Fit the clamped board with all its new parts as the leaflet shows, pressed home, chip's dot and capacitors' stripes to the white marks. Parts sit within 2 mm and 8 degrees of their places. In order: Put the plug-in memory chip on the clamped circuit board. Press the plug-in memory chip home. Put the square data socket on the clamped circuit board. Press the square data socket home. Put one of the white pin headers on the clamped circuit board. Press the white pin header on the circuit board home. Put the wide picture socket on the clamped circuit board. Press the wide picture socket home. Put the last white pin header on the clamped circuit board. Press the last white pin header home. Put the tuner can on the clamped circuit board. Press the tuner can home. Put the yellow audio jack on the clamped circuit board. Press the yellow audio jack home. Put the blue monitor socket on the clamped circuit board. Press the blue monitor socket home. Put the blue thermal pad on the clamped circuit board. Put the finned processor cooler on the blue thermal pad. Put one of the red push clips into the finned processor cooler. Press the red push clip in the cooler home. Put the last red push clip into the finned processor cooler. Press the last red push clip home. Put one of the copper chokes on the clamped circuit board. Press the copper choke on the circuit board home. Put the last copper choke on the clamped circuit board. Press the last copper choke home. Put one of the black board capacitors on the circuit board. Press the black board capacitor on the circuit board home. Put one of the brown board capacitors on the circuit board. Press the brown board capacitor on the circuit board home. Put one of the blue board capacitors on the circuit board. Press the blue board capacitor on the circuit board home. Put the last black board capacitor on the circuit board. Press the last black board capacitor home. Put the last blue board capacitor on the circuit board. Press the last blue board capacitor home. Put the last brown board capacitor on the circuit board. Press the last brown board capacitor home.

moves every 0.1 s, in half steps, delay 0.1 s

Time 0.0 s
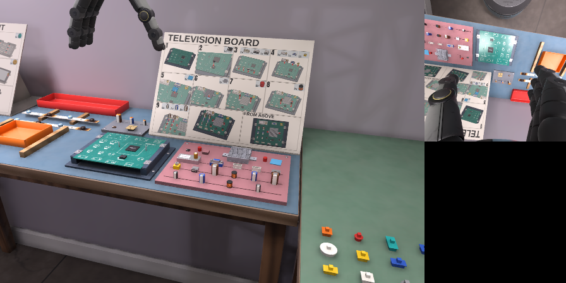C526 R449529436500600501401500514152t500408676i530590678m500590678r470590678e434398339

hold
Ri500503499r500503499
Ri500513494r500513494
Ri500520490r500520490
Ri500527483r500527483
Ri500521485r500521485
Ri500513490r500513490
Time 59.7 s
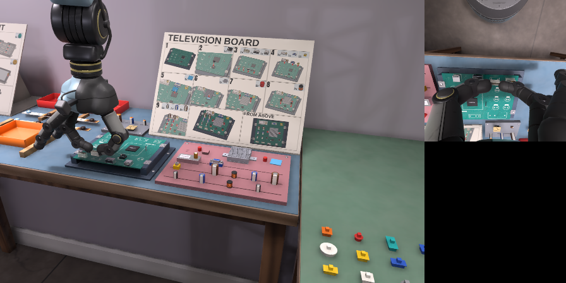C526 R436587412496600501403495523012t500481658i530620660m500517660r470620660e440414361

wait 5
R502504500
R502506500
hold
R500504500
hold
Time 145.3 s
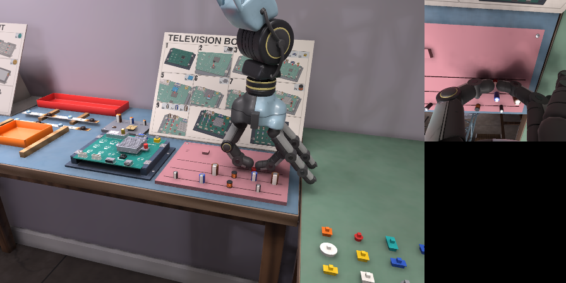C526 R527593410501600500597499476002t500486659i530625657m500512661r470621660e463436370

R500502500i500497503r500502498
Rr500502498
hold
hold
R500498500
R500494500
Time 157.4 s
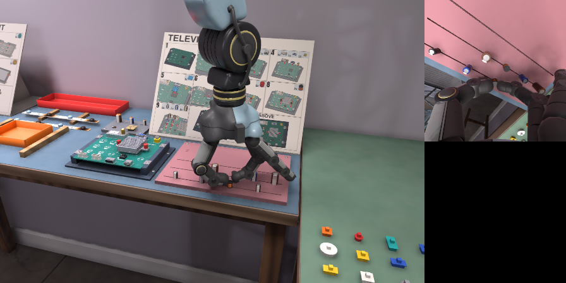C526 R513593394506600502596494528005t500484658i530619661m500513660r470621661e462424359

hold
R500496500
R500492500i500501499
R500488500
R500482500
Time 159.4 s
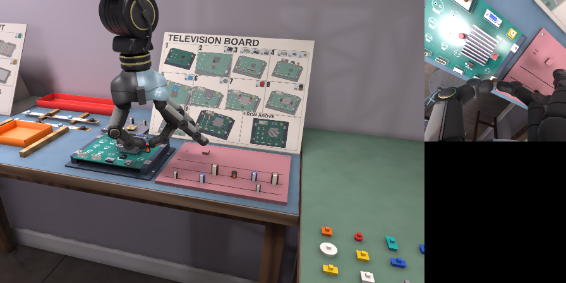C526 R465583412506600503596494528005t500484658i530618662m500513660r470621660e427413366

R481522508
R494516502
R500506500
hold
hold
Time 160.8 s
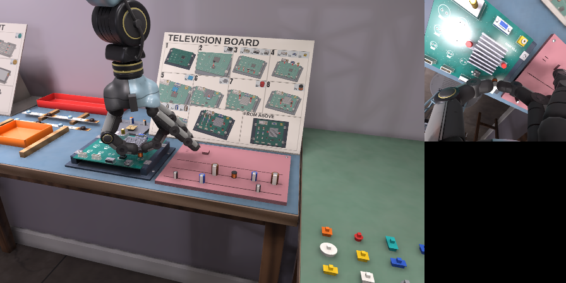C526 R462587413505600503596494528005t500484658i530618662m500513660r470621660e426416369

R500504498
hold
R500504500
R500504500
hold
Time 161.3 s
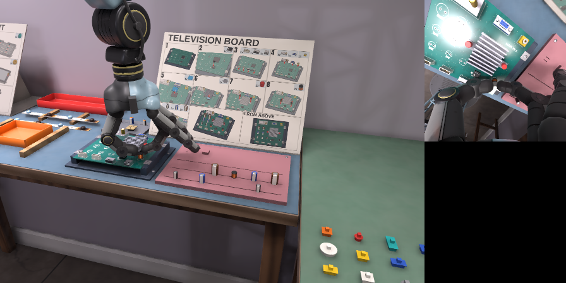C526 R462588413505600503596494528005t500484658i530618662m500513660r470621660e426417370

hold
hold
Rm500499500
Rt500500499m500499500
Rt500499500m500501500
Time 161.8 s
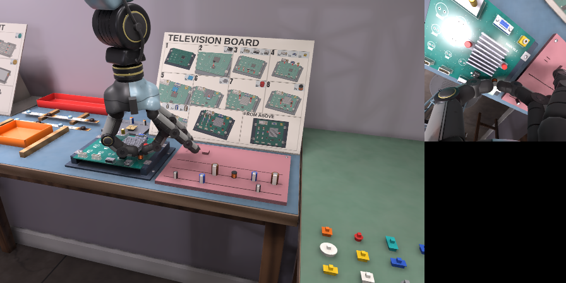C526 R462589413505600503596494528005t500484658i530618662m500513660r470621660e426417370

hold
Rt500498500m500502500
Ri500503498m500502500r500502499
R500496500i500505497r500502498
R500488500i500505496r500503497
R500486500t500504500i500503497m500496500
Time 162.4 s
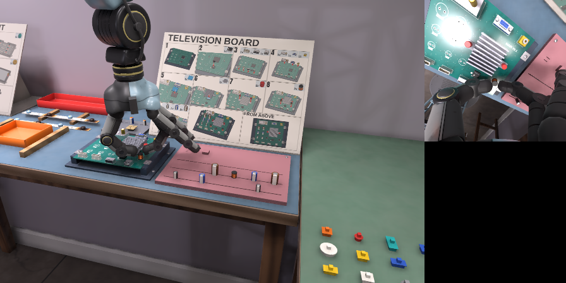C526 R462588413505600503596494528009t500482658i530622659m500515660r470621660e426417370

R498492500500500502500t500505500m500495500
R498500500498500504500m500495500
R500502500498500504500t500504500m500495500
R500500500498500504500t500504500m500496500
R500500500498500504500t500504500
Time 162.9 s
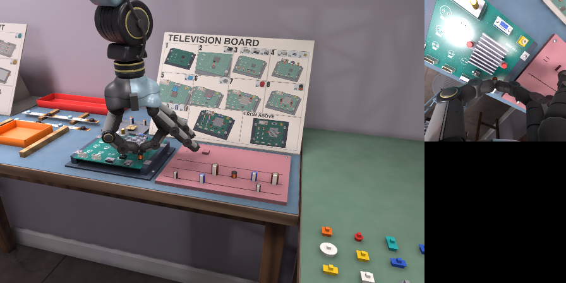C526 R461587413503600502596497528000t500488658i530624657m500509660r470621660e427416369

R500502500498500504500t500499500i500500501m500498499
R500506500t500500499i500498502r500502498
R500510500i500497503
R500514500i500497503m500497499r500502498
R500516500i500498502
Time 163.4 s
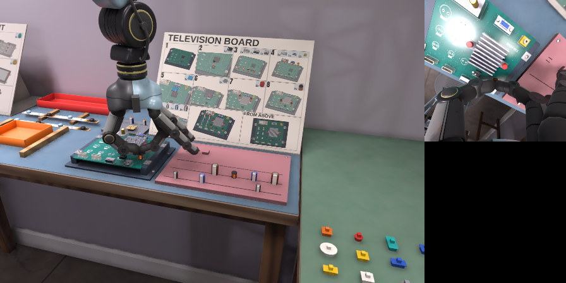C526 R461588413501600501596499528000t500488657i530623659m500508660r470620661e429417369

R498518500m500498500
R498518498i500500499r500503497
Ri500501499
R498516498i500499500
hold
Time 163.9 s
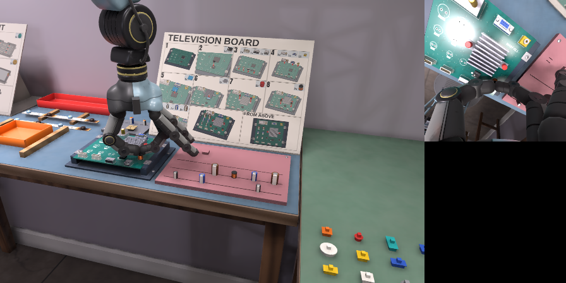C526 R462589413501600501596499528000t500488656i530621660m500508658r470617663e430417370

hold
R498506498t500504500i500499501m500492498r500504497
R498496498t500510496i500497503m500483492r500502499
R498486498t500516491i500495504m500475484r500498501
R500480498t500516490i500493505m500474481r500496503
R506476500500504500500t500511493i500498501m500482487r500499501
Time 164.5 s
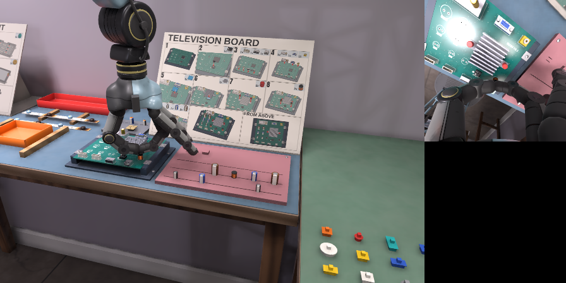C526 R461587413501600501596499528000t500490657i530616664m500507659r470617664e429417369

R516480499500514500500t500500498i500506496m500497496r500505496
R536488493500530500500t500493501i500509493m500508501r500508493
R555496490500546500500t500492501i500508493m500510501r500505496e520506500
R579500486500564500500r500505496
R593500483500576500500r500505496
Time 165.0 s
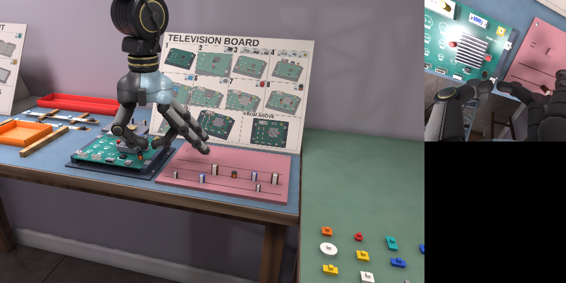C526 R470584412501600501600499504007t500484657i530623658m500514660r470621660e429415367

R601500480500584500500
R605500480500586500500
R605500480500586500500
R603500480500584500500
R597502483500580498500
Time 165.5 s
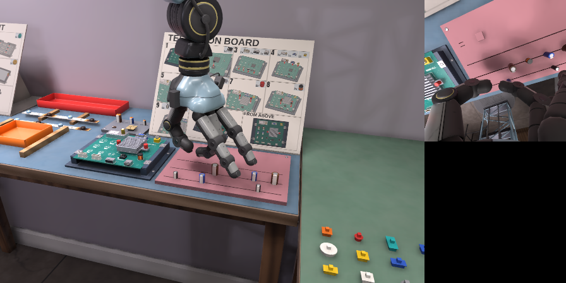C526 R495584407500600501576500435012t500482657i530624657m500517660r470625657e436421371

R591504483500574498500
R573512486500560498500
R553520490500544500500
R530528494500524500500
R514528499500512498500
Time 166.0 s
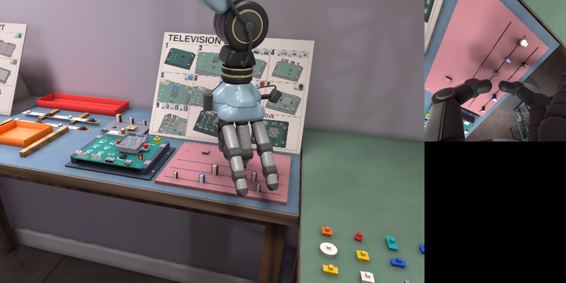C526 R514587403500600500531500405012t500482657i530625657m500517660r470625657e442430377

R504518498
R502506500
hold
hold
hold
hold
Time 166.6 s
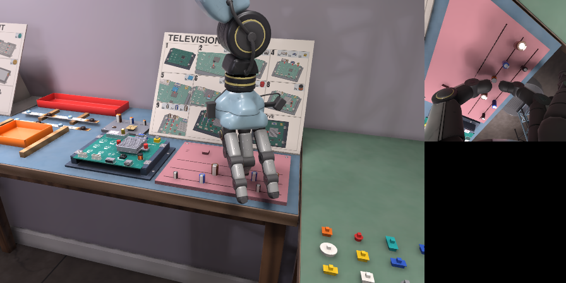C526 R516590403501600500528500404012t500482657i530625657m500517660r470625657e444433379

hold
R498506502
R498514502502500502500
R498516502
R500512500
R498506500
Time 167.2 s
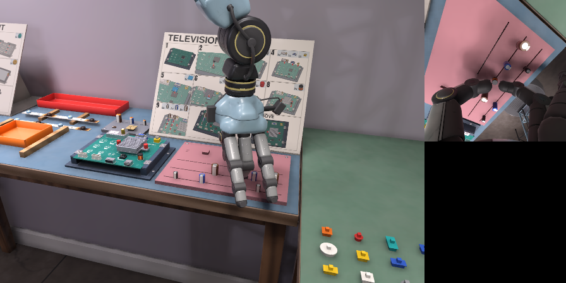C526 R515592403500600501528501404012t500482657i530624657m500517660r470625657e446434379

R500504500
hold
R500502500t500503500m500498500
Rt500506500m500495500
hold
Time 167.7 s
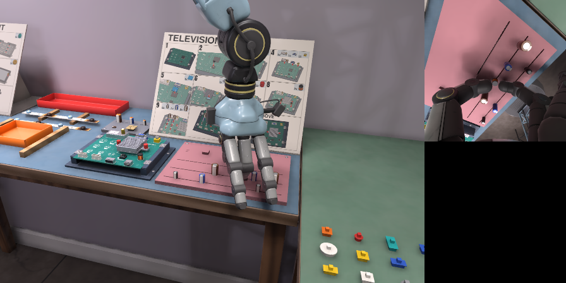C526 R515593403500600501528501404010t500483657i530624657m500516660r470625657e446435379

Rm500495500
Rt500499500i500500501m500499499r500499501
R500500500i500498502r500497503
Ri500496504m500499499r500496503
Rt500501499i500495505m500498499r500497502
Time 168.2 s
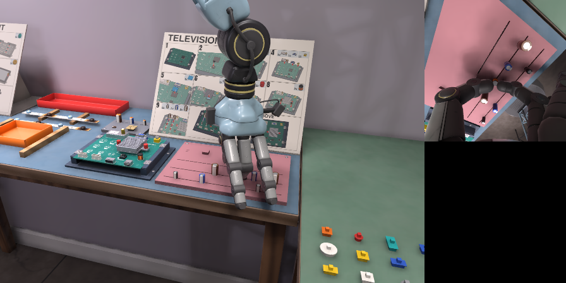C526 R515593403500600501528501404005t500484658i530624658m500513660r470623658e446435379

Ri500496504r500498501
Ri500499501r500498502
hold
Rr500498502
hold
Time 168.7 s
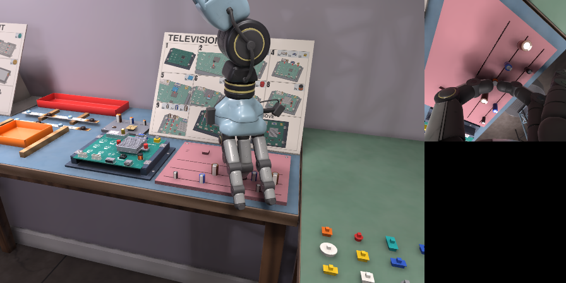C526 R515593403500600501528501404005t500484658i530621661m500513660r470619662e446435379

hold
R500496500
R500492500
R500488500
R500482500
R496470500
R488458501
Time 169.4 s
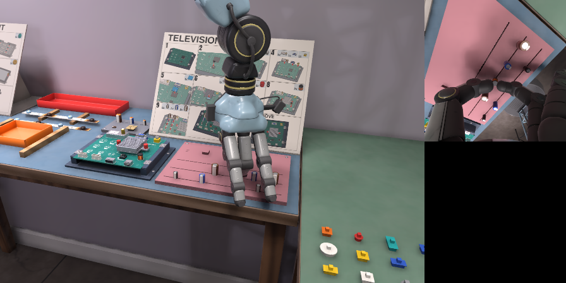C526 R515591403500600501528501404005t500484658i530621661m500513660r470619662e445433378

R470454504
R451460510
R423472516
R403486519500500500500
R389494523
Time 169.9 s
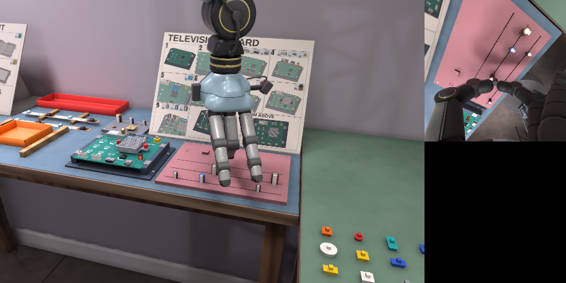C526 R506581405500600501528501404005t500484658i530621661m500513660r470619662e435425375

R383498523
R383500523502500502500
R383500521
R385500521
R381500523
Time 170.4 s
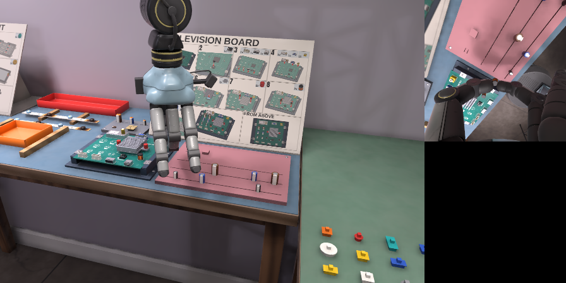C526 R477580411500600503528503404005t500484658i530621661m500513660r470619662e418419374

R384500525502500500500
R391500522
R411508515502500502500
R433520513
R460528507
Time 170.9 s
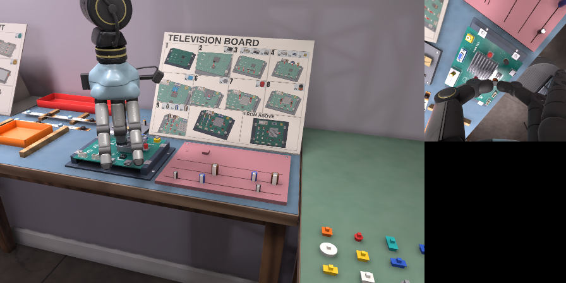C526 R449581417500600504528504404005t500484658i530621661m500513660r470619662e401416372

R478530504
R492522501
hold
hold
hold
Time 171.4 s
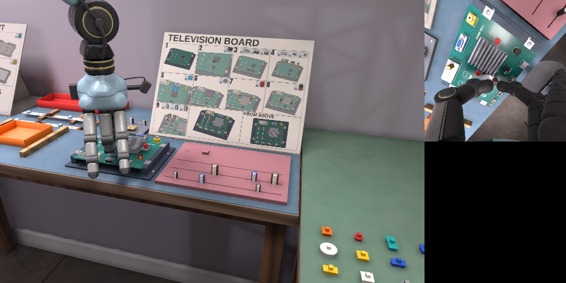C526 R443587418499600504528504404005t500484658i530621661m500513660r470619662e400418375

hold
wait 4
R498502500
R498504502500498500500
hold
R500504500
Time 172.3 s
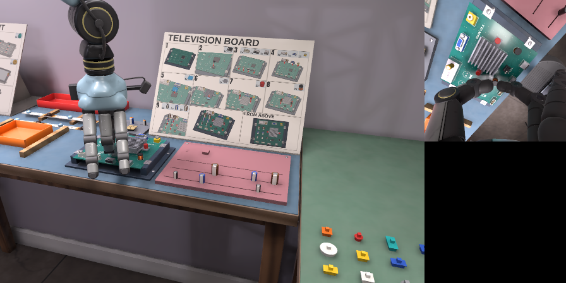C526 R443587418499600504528504404005t500484658i530621661m500513660r470619662e401419375

R500504500
R500506500
hold
R500504498
hold
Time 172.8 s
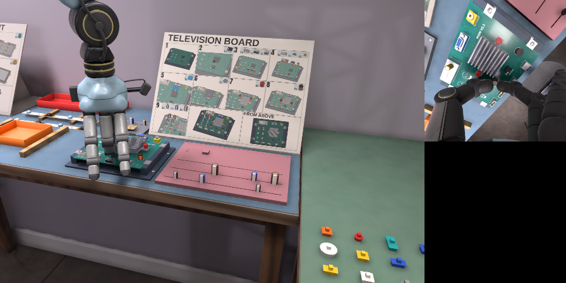C526 R443588418499600504529504404005t500484658i530621661m500513660r470619662e401419376

hold
hold
Rt500501500
Rt500501500m500499500
Rt500499500m500501500
hold
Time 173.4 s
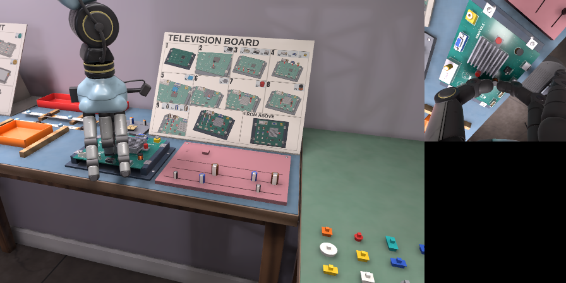C526 R443588418499600504529504404005t500484658i530621661m500513660r470619662e401419376

Rt500498500m500502500
Ri500502498m500502500r500503498
Ri500503497r500504496
R500494500t500499500i500503497r500504496
R500488500t500502500i500504496m500499500r500504496
Rt500505500m500495500
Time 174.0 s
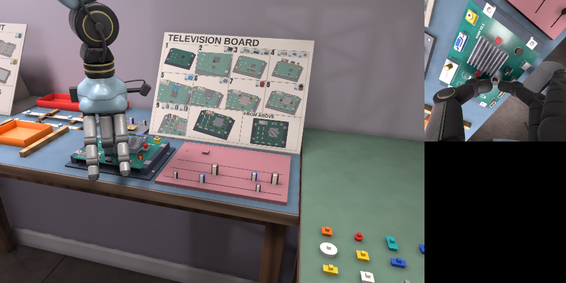C526 R443588418499600504529504404009t500483658i530620661m500515660r470622659e401419376

R500496500498500498500t500505500
R502500502496500498500t500505500m500495500
R500500502496500498500t500504500m500495500
Rt500504500
R500502502498500498500t500500499i500504496m500499499r500499501
